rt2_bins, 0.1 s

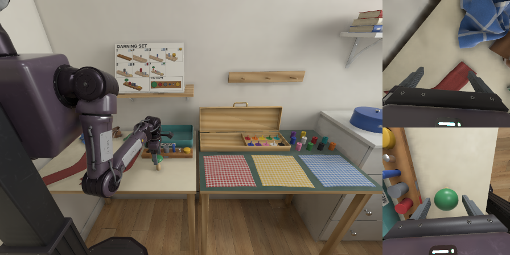R 321 -305 885, 0 0 -100, -100 -1 0, 79. L 495 248 884, 0 0 -100, 67 -74 0, 110. Base. Camera -435 -520 1482, 88 3 -48, 2 -100 -2

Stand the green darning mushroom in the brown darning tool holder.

0 128 128 124 128 128 128 72 128 128 128 128 128 128 0 128 128 128
